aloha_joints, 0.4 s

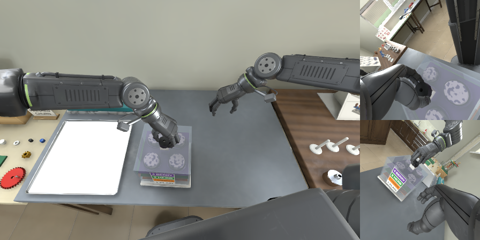R joints 105 72 -119 108 122 -50 -59, 444 -259 212, 0 0 -100, 19 98 0, 54, tips 12 6 105, 20 72 106, 5 72 106, -9 34 56, -18 32 50. L joints 97 21 -111 105 116 -50 -53, 385 -29 193, 8 12 -99, 54 83 14, 31, tips 14 -18 104, 20 -61 105, 5 -61 105, -8 -35 47, -18 -35 43. Torso joints 834. Base. Camera 126 -19 656, 58 -14 -80, -24 -97 0
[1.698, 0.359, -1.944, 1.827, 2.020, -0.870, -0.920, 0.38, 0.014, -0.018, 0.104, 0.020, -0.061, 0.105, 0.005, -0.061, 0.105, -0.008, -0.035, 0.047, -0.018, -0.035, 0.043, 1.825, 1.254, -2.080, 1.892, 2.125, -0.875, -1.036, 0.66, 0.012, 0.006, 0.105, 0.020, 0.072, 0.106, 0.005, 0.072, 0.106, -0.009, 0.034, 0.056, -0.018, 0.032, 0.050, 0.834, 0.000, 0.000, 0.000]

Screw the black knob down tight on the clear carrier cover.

[1.645, 0.202, -1.886, 1.616, 2.157, -1.285, -1.687, 0.20, 0.014, -0.040, 0.098, 0.018, -0.049, 0.103, 0.005, -0.050, 0.101, -0.009, -0.036, 0.047, -0.018, -0.035, 0.043, 1.824, 1.254, -2.080, 1.893, 2.125, -0.874, -1.036, 0.67, 0.012, 0.006, 0.105, 0.020, 0.072, 0.106, 0.005, 0.072, 0.106, -0.009, 0.034, 0.056, -0.018, 0.032, 0.050, 0.835, 0.000, 0.000, 0.000]
